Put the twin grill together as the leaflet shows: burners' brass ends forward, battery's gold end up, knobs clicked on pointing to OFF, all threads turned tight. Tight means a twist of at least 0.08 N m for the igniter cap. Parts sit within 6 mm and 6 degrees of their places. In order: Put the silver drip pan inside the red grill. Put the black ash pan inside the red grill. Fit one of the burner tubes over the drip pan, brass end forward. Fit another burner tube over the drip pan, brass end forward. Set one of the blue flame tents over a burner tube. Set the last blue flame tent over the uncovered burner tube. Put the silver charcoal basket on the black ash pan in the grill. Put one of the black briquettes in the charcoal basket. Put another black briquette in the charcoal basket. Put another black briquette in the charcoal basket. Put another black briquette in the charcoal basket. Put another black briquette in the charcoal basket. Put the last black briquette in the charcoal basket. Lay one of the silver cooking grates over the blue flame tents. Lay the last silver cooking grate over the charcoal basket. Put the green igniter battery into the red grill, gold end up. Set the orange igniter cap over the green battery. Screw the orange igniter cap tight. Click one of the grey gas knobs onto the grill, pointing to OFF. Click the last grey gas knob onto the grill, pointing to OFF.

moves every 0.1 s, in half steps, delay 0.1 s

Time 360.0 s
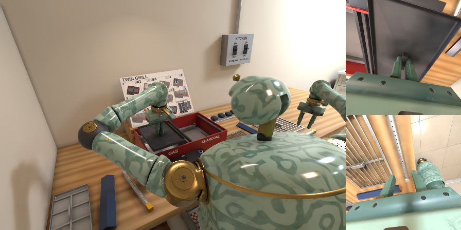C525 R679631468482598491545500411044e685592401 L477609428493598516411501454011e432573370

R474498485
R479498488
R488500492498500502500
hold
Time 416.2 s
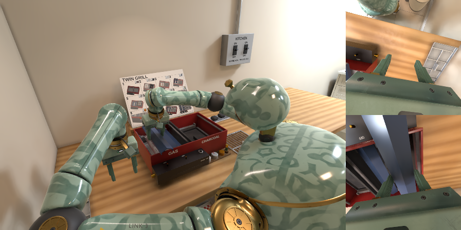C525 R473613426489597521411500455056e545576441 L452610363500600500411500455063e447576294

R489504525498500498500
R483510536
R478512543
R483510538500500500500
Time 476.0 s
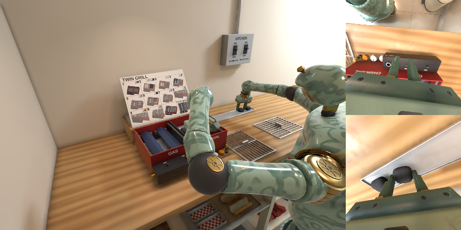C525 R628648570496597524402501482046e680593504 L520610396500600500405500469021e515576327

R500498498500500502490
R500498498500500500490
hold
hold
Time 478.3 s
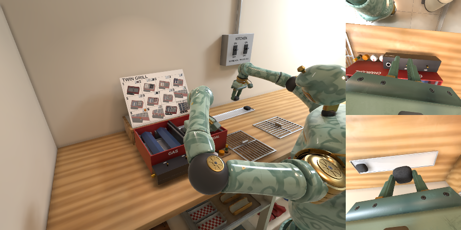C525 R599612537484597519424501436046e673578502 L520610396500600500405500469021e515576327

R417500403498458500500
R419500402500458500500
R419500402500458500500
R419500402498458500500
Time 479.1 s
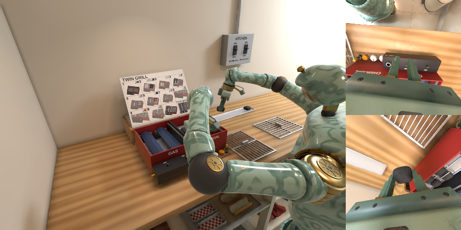C525 R561613491477597505482500402046e644577496 L520610396500600500405500469021e515576327

R421498404500458500500
R421498404500460500500
R421498404500460502500
R422498406500460502500
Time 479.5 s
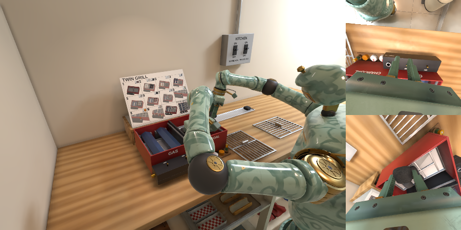C525 R546613472477597498510500400046e625577485 L520610396500600500405500469021e515576327

R424498407500460502500
R432500418500464502500
R445500431500470502500
R464498454500480502500
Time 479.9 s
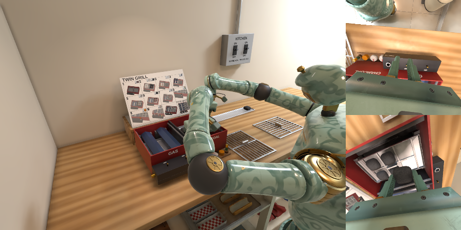C525 R530613452479597491538499408046e610579468 L519610396500600500405500469021e515576327

R481498475500490502500
R490498490500496502500
R495498497500498502500
hold
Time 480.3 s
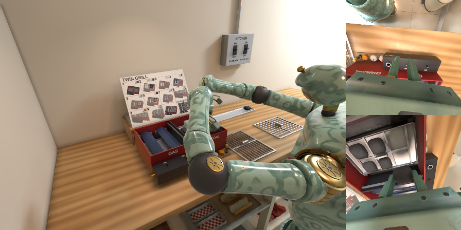C525 R526613447479597489545500411046e607579464 L520610396500600500405500469021e515576327

hold
R502498500
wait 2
R500512500
R500526500
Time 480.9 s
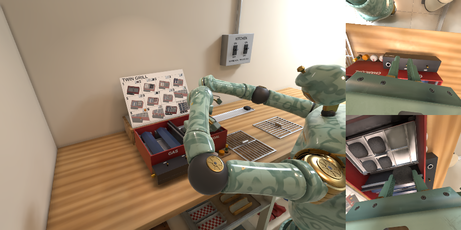C525 R526613447478597489545500411046e607579464 L520610396500600500405500469021e515576327

R502538498
R502548500498500500500
R502558500
R502562500
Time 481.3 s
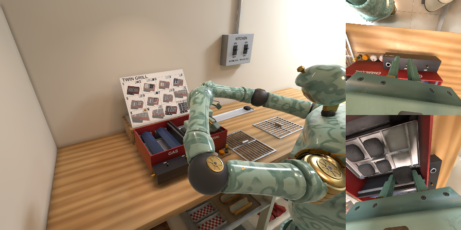C525 R526623447478597488545500411046e607586467 L520610396500600500405500469021e515576327

R500552500
R500538498
R502528498
R502520500
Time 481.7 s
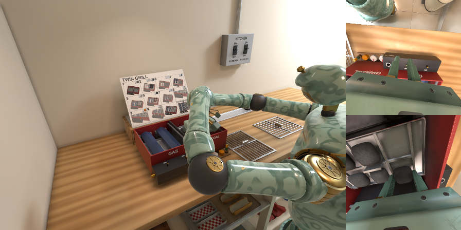C525 R525634447478597488545499411046e608592468 L520610396500600500405500469021e515576327

R502512500
hold
hold
R502500500500500500510
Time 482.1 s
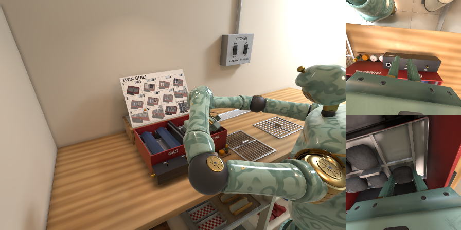C525 R526636447478597489545500411046e608593469 L520610396500600500405500469021e515576327

R502500500500500500508
hold
R500498500
R500488500e498486498
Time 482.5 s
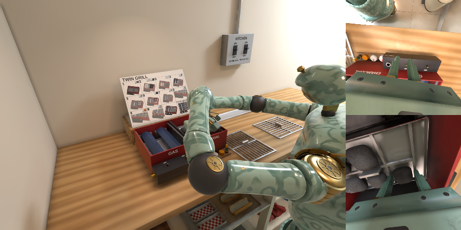C525 R526636447478597489545500411054e608593469 L520610396500600500405500469021e515576327

R502470500
R502448500
R502424498
R504406501
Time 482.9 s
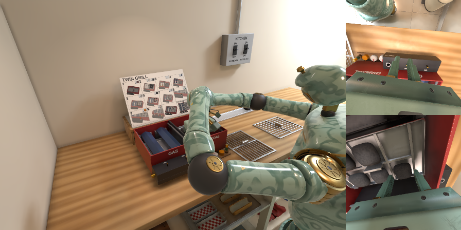C525 R526628447478597489545500411054e608586467 L520610396500600500405500469021e515576327

R510398508500504500500
R531412531500512500507
R559442561500522500500
R578472584500528498500
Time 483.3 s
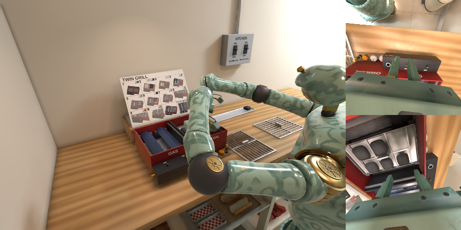C525 R532607454477597491537500407061e613576472 L519610395500600500405500469021e515576327

R586492593500530498500
R586500593500532498500
R588502592500532498500
R588502592500532498500
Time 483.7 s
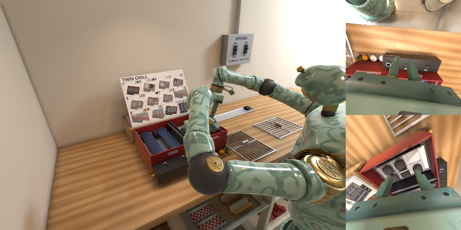C525 R548606472475597496517500401061e632575490 L520610396500600500405500469021e515576327

R588502592500532498500
R590500594500532498500
R588500592500532498500
R588502594500534498500
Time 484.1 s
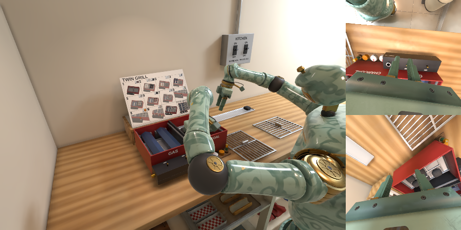C525 R570606496475597503489500401061e652575499 L520610396500600500405500469021e515576327

R588502594500534498500
R590502592500532498500
R588500592500532500500
R588500592500532500500
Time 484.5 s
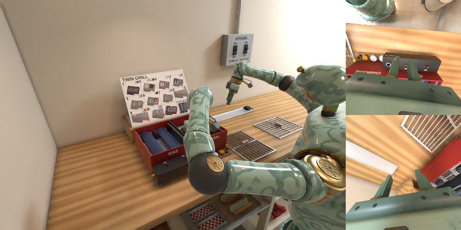C525 R586606514477597507468499405061e670577502 L520610396500600500405500469021e515576327

R588500592500532498500
R588500590502532498500
R588500590502532500500
R588498590500532500500
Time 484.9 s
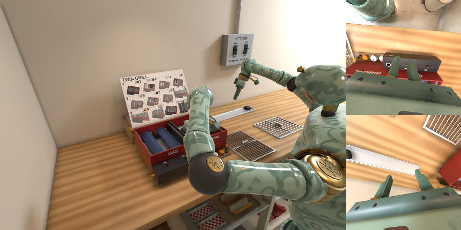C525 R605606535479597513446500416061e681579502 L520610396500600500405500469021e515576327

R588498592500532500500
R586500591502532500500
R588500590502534498500
R588504590502532498500
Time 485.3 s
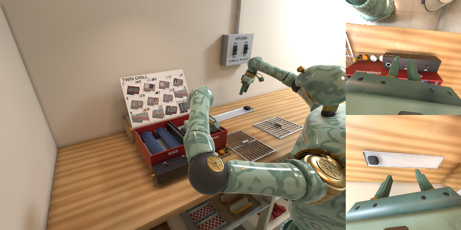C525 R625606555483597517427499432061e685580502 L520610396500600500405500469021e515576327

R585514589502532500500
R573540579502528500500
R555574558502520500500
R534594536504512499500e517536505
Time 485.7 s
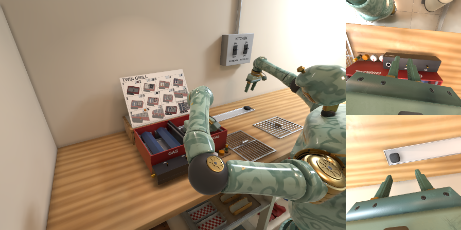C525 R643616575488597520413499451061e683583503 L520610396500600500405500469021e515576327

R515594515504506499500e525534503
R503574504
R498548500
R498526498
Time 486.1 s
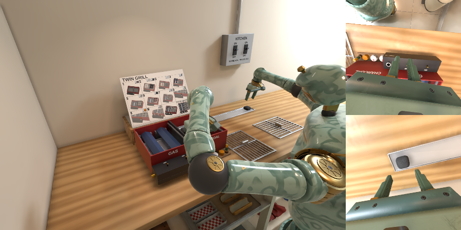C525 R645631577489597521411500454061e687589503 L520610396500600500405500469021e515576327

R500510498500500500500
hold
hold
hold
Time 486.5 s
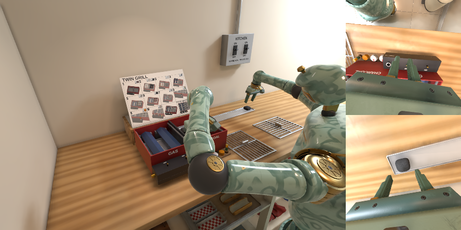C525 R645634577489597521411500454061e687590503 L520610396500600500405500469021e515576327

hold
R498516500500498500500
R496534503
R497548507500498500500
R497554507
